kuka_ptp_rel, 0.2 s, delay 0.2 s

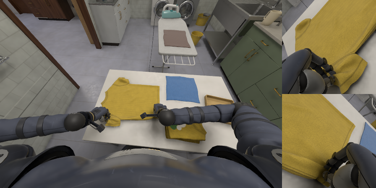R joints 48 40 -96 131 12 -90 96, 345 -98 24, -9 1 -100, 100 -1 -9, 0, tips 16 44 122, 20 58 126, 4 56 125, -13 51 122, -27 52 109. L joints 51 76 -100 142 12 -53 70, 307 219 47, -9 1 -100, -93 35 8, 0, tips 18 -47 121, 23 -58 126, 3 -54 125, -13 -50 121, -28 -52 109. Torso joints 734. Base. Head 0 57. Camera 120 0 632, 54 0 -84, 0 -100 0

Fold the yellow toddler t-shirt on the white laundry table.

R: PTP_REL {A1 1.06, A2 0.06, A3 1.49, A4 -0.55, A5 4.19, A6 0.25, A7 -1.23}
L: PTP_REL {A1 6.01, A2 -1.13, A3 -1.92, A4 -0.30, A5 6.43, A6 -2.18, A7 -0.31}
